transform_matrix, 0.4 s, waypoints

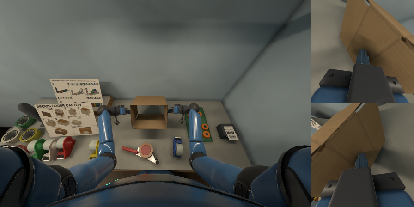R 582 -104 188, 33 70 -64, 34 -72 -61, 0. L 575 191 188, 37 -69 -63, -31 -73 61, 0. Base. Head 0 52. Camera 106 0 904, 61 0 -79, 0 -100 0
right matrix: 0.880 0.342 0.331 0.582 0.016 -0.716 0.697 -0.104 0.475 -0.608 -0.636 0.188; gripper: 0.000
left matrix: 0.875 -0.313 0.369 0.575 0.030 -0.726 -0.687 0.191 0.483 0.612 -0.626 0.188; gripper: 0.000
base: 0.000 0.000 0.000
head: 0.000 0.909

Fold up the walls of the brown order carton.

right matrix: 0.981 0.151 0.126 0.570 0.012 -0.684 0.730 -0.109 0.196 -0.714 -0.672 0.200
left matrix: 0.980 -0.137 0.148 0.566 0.015 -0.683 -0.730 0.181 0.201 0.717 -0.667 0.200
base: 0.000 0.000 -0.001
